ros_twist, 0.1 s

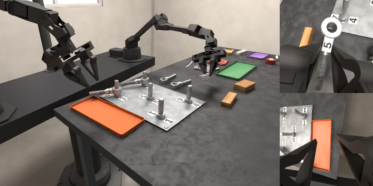R 450 -281 172, 42 21 -88, 16 -98 -15, 44. L 673 209 86, 25 -59 -77, -94 4 -34, 19. Camera 878 -654 394, -50 75 -43, 83 55 -1

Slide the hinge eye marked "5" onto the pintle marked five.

right_twist: {linear: {x: 0.000, y: 0.000, z: 0.000}, angular: {x: 0.00, y: 0.00, z: 0.00}}
right_gripper: {position: 0.044}
left_twist: {linear: {x: -0.031, y: -0.035, z: 0.062}, angular: {x: 0.03, y: 0.06, z: 0.04}}
left_gripper: {position: 0.009}
